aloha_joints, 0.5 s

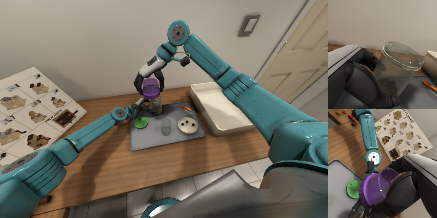R joints 76 35 -44 93 89 -89 -27, 519 -140 1040, 0 1 -100, 23 97 1, 68, tips 15 5 124, 22 88 126, 4 88 125. L joints 69 2 -85 52 118 -13 15, 579 -171 867, -21 -86 -47, -97 24 0, 59, tips 15 -8 124, 21 -82 125, 4 -83 125. Torso joints 278. Base. Head -24 47. Camera 152 -33 1332, 62 -28 -73, -41 -91 0
[1.206, 0.036, -1.486, 0.911, 2.056, -0.223, 0.259, 0.61, 0.015, -0.008, 0.124, 0.021, -0.082, 0.125, 0.004, -0.083, 0.125, 1.320, 0.611, -0.762, 1.630, 1.553, -1.555, -0.464, 0.71, 0.015, 0.005, 0.124, 0.022, 0.088, 0.126, 0.004, 0.088, 0.125, 0.278, 0.000, 0.000, 0.000, -0.423, 0.825]

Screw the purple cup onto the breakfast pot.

[1.206, 0.037, -1.486, 0.913, 2.055, -0.223, 0.258, 0.46, 0.017, -0.039, 0.119, 0.021, -0.061, 0.122, 0.004, -0.071, 0.123, 1.293, 0.543, -0.790, 1.270, 1.529, -1.522, -0.847, 0.55, 0.017, 0.035, 0.121, 0.020, 0.069, 0.124, 0.005, 0.077, 0.124, 0.278, 0.000, 0.000, 0.000, -0.423, 0.825]
